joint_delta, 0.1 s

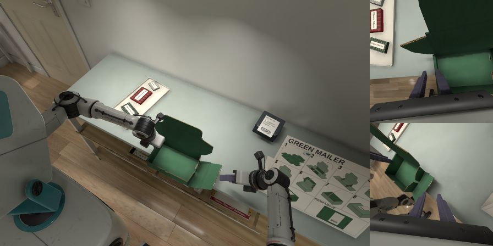R joints 78 66 -90 81 118 -69 -20, 496 -319 903, 6 52 -85, 47 -76 -44, 36. L joints 78 16 -91 95 66 -93 84, 472 53 882, 20 14 -97, 8 -99 -13, 30. Torso joints 387. Base. Camera 131 -315 1776, 49 28 -83, 51 -86 2

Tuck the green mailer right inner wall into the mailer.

R455500503460541534513500 L496498495495497502499501 B500500500
